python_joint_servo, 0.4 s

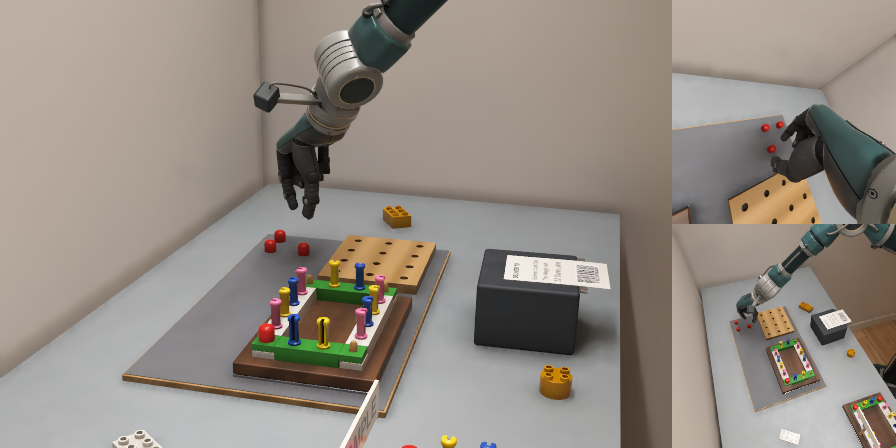R joints 0 116 -71 74 100 -25 83, 165 -810 90, 0 1 -100, -16 -99 -1, 16, tips 15 25 124, 15 69 125, 6 43 74, -10 40 66, -21 39 59. Torso joints 669. Base. Camera 829 74 443, -60 -73 -33, -77 64 0
arm.servo_j([0.003, 2.017, -1.231, 1.286, 1.742, -0.442, 1.441])
arm.gripper.move(0.016)
arm.move_thumb(0.015, 0.025, 0.124)
arm.move_index(0.015, 0.069, 0.125)
arm.move_middle(0.006, 0.043, 0.074)
arm.move_ring(-0.010, 0.040, 0.066)
arm.move_little(-0.021, 0.039, 0.059)
torso.move(0.669)
base.move(0.000, 0.000, 0.000)

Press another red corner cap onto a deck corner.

arm.servo_j([0.039, 1.916, -1.295, 1.167, 1.774, -0.404, 1.367])
arm.move_index(0.015, 0.068, 0.125)
arm.move_ring(-0.010, 0.040, 0.065)
base.move(0.000, 0.000, 0.001)
